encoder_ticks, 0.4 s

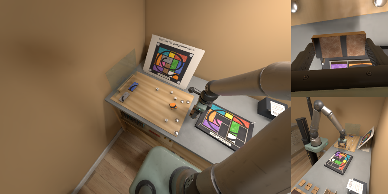R joints 11 22 26 126 -17 35 -59, 429 85 82, 0 0 -100, 100 -5 0, 89. Torso joints 510. Base. Camera -6 188 690, 49 30 -82, 53 -85 0
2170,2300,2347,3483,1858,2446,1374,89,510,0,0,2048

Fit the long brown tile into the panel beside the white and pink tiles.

2354,2289,2324,3493,1874,2444,1173,77,510,0,0,2048
